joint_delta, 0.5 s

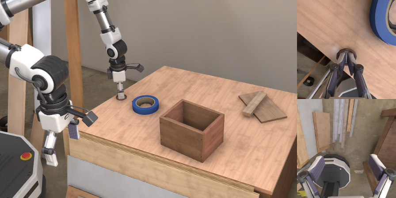R joints 131 0 62 0 -69 0, 679 -248 315, 0 0 -100, 0 -100 0, 96. L joints 118 36 99 -48 -22 40, 493 458 14, 0 0 -100, 44 -90 0, 11. Torso joints 303. Camera 1198 -926 986, -32 77 -54, 93 35 -5

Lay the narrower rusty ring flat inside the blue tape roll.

L529494501522473485499
